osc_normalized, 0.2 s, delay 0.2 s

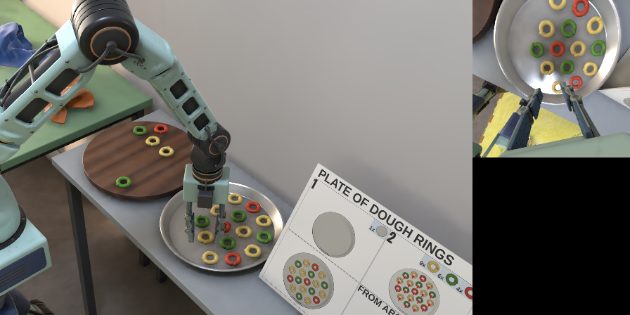R 436 -176 74, 0 0 -100, 69 -72 0, 46. Base. Camera -238 -874 1110, 57 52 -64, 71 -70 6

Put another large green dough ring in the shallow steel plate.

[-0.012, 0.282, 0.005, 0.000, 0.000, 0.000, 0.33, 0.000, 0.000, 0.000]
